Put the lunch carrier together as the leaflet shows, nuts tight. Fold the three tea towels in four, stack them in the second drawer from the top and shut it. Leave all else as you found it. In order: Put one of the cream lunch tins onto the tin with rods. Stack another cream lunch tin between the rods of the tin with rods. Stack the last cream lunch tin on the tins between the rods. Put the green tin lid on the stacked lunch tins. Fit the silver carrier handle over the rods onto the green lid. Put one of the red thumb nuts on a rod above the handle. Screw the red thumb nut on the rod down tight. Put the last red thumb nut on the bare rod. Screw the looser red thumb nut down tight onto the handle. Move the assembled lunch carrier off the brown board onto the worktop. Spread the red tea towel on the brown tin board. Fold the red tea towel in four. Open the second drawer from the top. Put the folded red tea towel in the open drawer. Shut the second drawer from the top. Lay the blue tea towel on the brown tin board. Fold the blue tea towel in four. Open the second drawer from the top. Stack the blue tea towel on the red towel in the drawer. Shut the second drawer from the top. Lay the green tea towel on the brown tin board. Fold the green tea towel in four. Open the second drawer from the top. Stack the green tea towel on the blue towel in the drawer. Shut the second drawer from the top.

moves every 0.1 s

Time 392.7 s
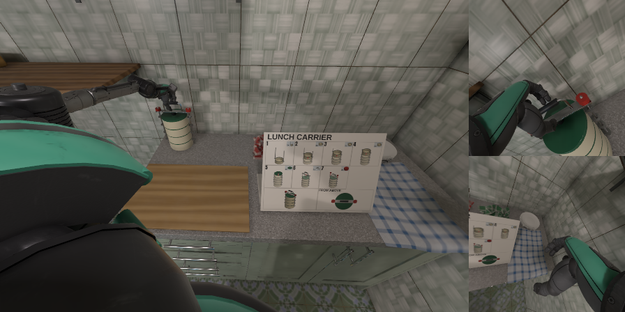C542 R622541311500600500563500578070t515504624i524589625m506589625r490540566l479539559e605495207 L419586444501594534497534406040t515480624i523426625m507426625r490460566l479461560e406535322 E538542

hold
hold
L500496498
L500492497
L499485495
L499479493
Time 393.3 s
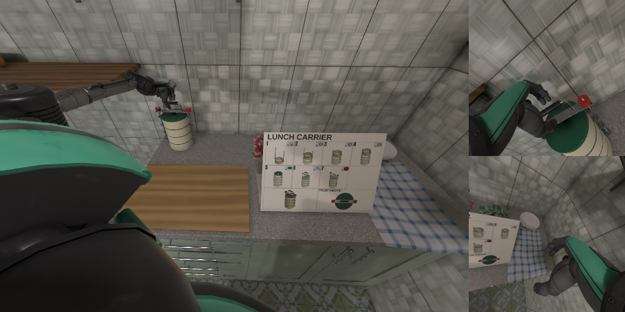C542 R622541311500600500563500578070t515504624i524589625m506589625r490540566l479539559e605495207 L419582442501594534497534406040t515480624i523426625m507426625r490460566l479461560e405535321 E538542

L500476492
L499478492
L500483494
L500490496
L500495498
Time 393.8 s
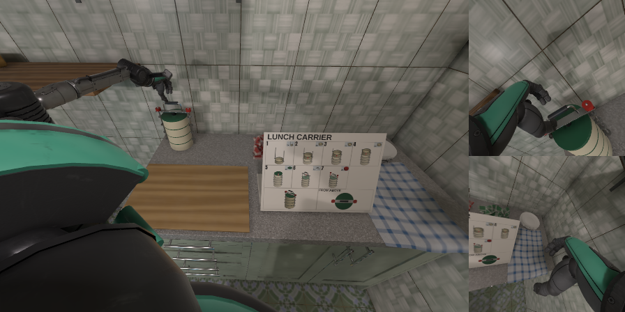C542 R622541311500600500563500578070t515504624i524589625m506589625r490540566l479539559e605495207 L419573439501594534497534406040t515480624i523426625m507426625r490460566l479461560e401533317 E538542

hold
L500500500
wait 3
L504500498500502500500
L509499496499504500500i500499500
L516498493498506501500i500500501
